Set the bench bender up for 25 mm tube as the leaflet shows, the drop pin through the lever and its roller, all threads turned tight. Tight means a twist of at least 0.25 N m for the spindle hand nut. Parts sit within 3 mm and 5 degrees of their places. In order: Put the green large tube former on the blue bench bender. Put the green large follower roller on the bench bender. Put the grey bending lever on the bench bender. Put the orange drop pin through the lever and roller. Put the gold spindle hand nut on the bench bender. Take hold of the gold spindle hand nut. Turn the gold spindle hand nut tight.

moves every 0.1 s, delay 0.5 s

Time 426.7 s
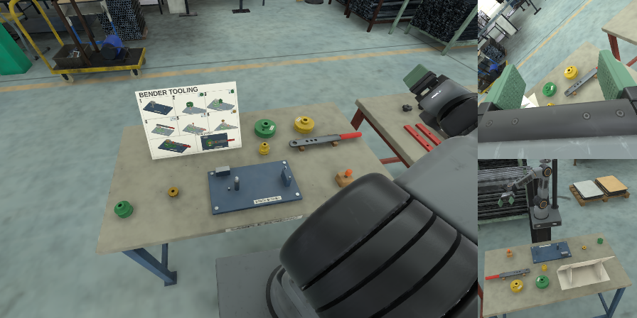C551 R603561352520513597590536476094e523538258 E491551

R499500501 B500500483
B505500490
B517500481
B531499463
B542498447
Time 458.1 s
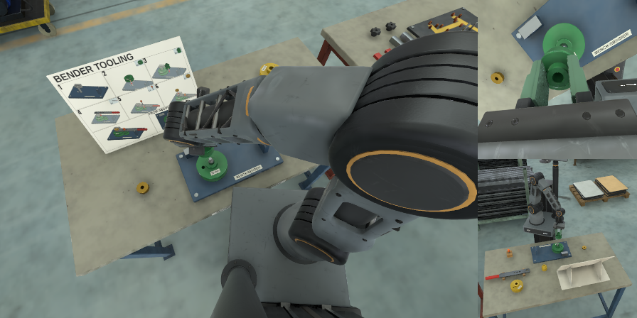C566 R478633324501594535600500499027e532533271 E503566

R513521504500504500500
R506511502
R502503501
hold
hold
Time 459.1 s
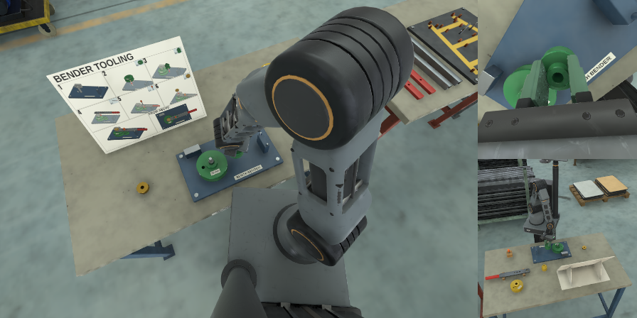C566 R499658334508594534597500476027e523538287 E503566

R498512499
R498509498
R498506498
R498505499
R499505500
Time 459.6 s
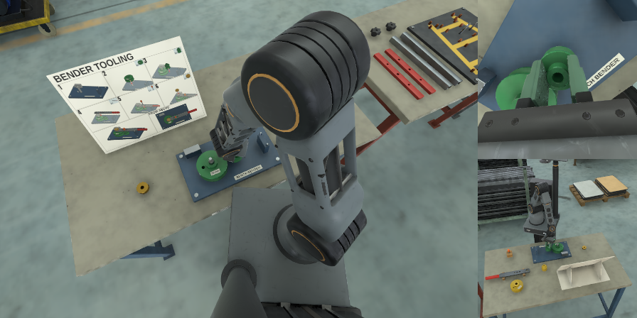C566 R497667333509593535597499476027e516543292 E503566

R500503500
hold
hold
R500500500500500500500
hold
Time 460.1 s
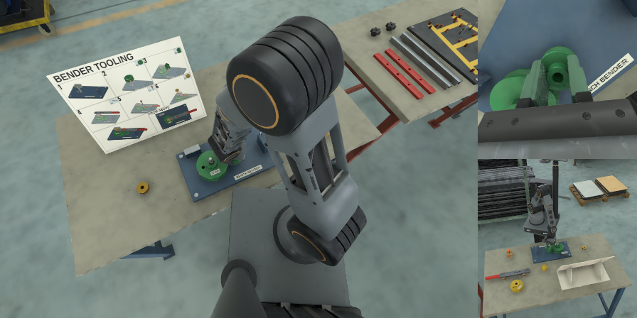C566 R496670333509593535597499476027e513545295 E503566

hold
hold
hold
hold
hold
hold
R500500500500500500516
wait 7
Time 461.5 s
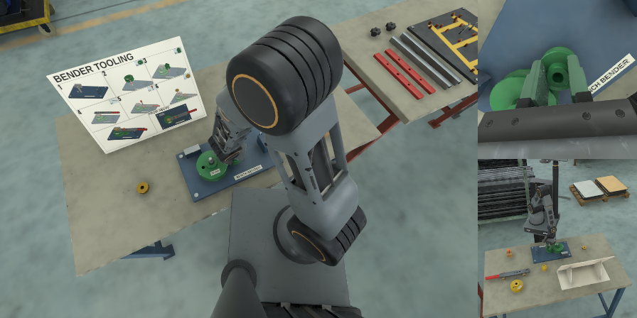C566 R496670333509593535597500476033e513545295 E503566

R501491501
R502481503500502500521
R509475512500506502500
R516474523501509503500
R524477534502513505500
R528480540502515506500
R531484542503515506500
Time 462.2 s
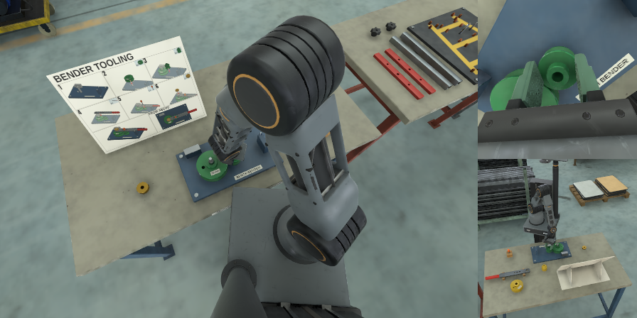C566 R497668333509593535597500476043e516543292 E503566

R532487543503515505500
R533490544502515505500
R533493543501514505500
R534496543501514505500
R535499543501513505500
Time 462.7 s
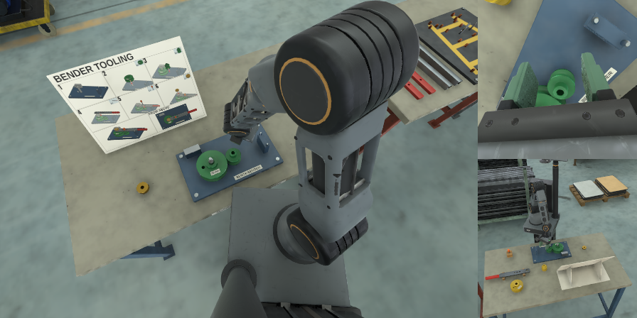C566 R506656347508593535591508458062e526539291 E503566

R535503543501512505500
R534507543501511505500
R534510542501511504500
R534513540499510504500
R533517539495510505500
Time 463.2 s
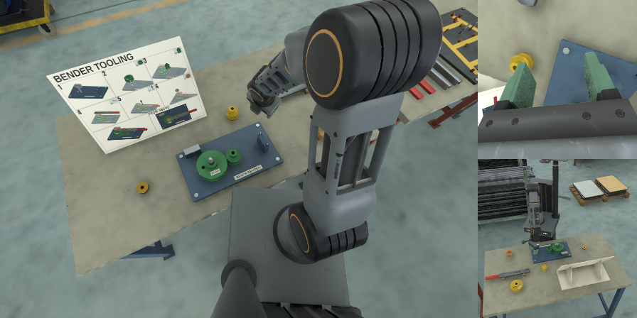C566 R524651370509593536575518436064e534541300 E503566

R532520537493509505500
R529522534491507504500
R526523530491506504500
R519521522493505503500
R512516513495504502500
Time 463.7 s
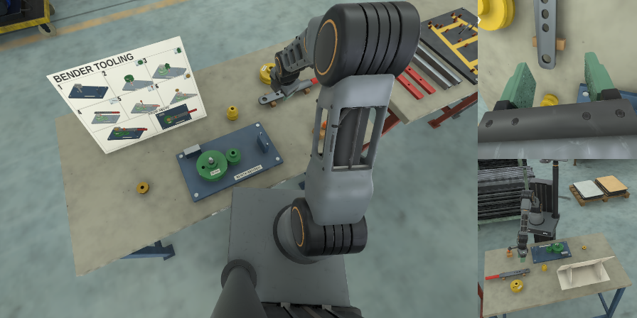C566 R543655393507594534558524422064e542551315 E503566

R506508506
R502503502
hold
hold
R502505503497500500500
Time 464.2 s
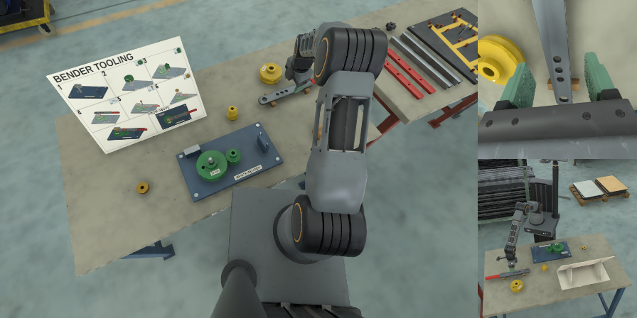C566 R557666410503598518545515412064e550570331 E503566

R505510505493500501500
R508515507491500501500
R508515507491501501500
R507514505493501501500
R505512504496500501500
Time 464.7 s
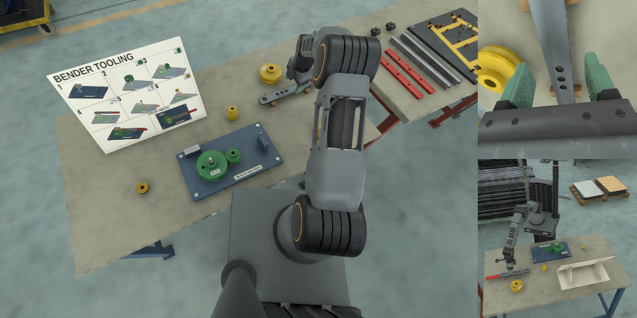C566 R559668412502599516543513411064e551576334 E503566

R504511503
R504511502
R504510502500500500500
R504509501
R502505501
